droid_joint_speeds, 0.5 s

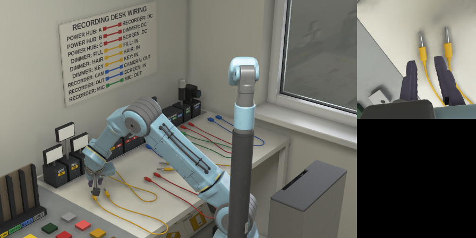R joints -21 44 -20 98 -8 20 32, 674 27 75, 41 -20 -89, -43 -90 0, 24. Torso joints 521. Base. Camera -699 1230 1155, 57 -71 -41, -78 -63 1

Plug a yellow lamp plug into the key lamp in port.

[-0.11, 0.01, -0.07, 0.08, 0.04, -0.06, 0.12, 0.66, 0.000, 0.000, 0.000, 0.000]
